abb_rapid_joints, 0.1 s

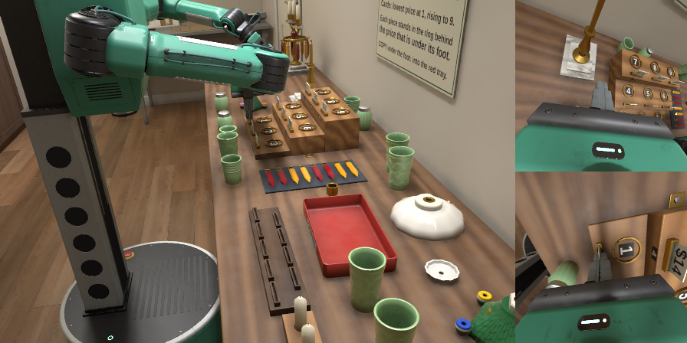R joints 74 -6 -95 88 74 -84 6, 436 192 807, 0 3 -100, 100 -1 0, 1. L joints 81 83 -92 125 -121 42 -123, 562 357 945, 66 -26 -70, -8 -96 27, 0. Torso joints 598. Base. Camera 304 -1229 1313, 9 89 -46, 99 -14 -6
T_ROB_R: MoveAbsJ [74.3,-6.4,-95.5,88.0,74.3,-84.0,6.2], vmax, fine, tool0;
T_ROB_R: g_MoveTo 0.6;
T_ROB_L: MoveAbsJ [81.4,82.6,-91.8,125.4,-121.1,41.6,-123.1], vmax, fine, tool0;
T_ROB_L: g_MoveTo 0.0;
Set_torso [597.7];
Set_base [0.0,0.0,0.0];

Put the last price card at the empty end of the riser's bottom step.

T_ROB_R: MoveAbsJ [74.5,-7.4,-96.0,87.0,74.6,-85.1,6.2], vmax, fine, tool0;
T_ROB_R: g_MoveTo 0.0;
T_ROB_L: g_MoveTo 0.4;
Set_base [0.1,-0.1,0.0];
